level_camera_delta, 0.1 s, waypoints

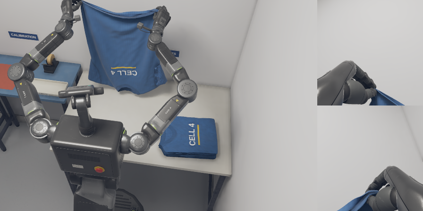R 25 923 1457, -22 23 95, 60 -73 32, 0, tips 12 42 122, 17 53 125, 4 54 126, -12 47 122, -27 49 110. L -389 921 1513, 46 24 86, 50 73 -47, 0, tips 15 -41 125, 20 -53 126, 6 -48 125, -12 -47 122, -28 -49 109. Base. Camera 2444, 3 76 65, 100 -4 0

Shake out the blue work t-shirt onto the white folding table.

R511509532499499499500t507524488i503482492m501490495r500501500l500501500 L506509533500503503501t503467483i499520491m499510495r500500500 B500500500
